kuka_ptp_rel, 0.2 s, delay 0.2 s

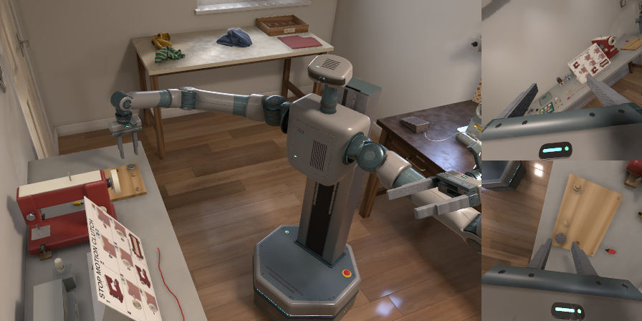R joints 75 69 -56 75 80 -105 -74, 581 -645 103, 3 1 -100, 97 -23 2, 51. L joints 36 80 28 103 -67 77 -32, 488 508 513, 81 -55 -22, -59 -70 -40, 128. Torso joints 584. Base. Camera 1283 722 1149, -58 -56 -59, -71 71 3

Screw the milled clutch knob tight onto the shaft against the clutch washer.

R: PTP_REL {A1 -0.05, A2 -0.04, A3 0.02, A4 0.07, A5 0.00, A6 0.01, A7 0.11}
L: PTP_REL {A1 0.00, A2 0.02, A3 -0.05, A4 -0.01, A5 0.01, A6 -0.04, A7 -0.01}
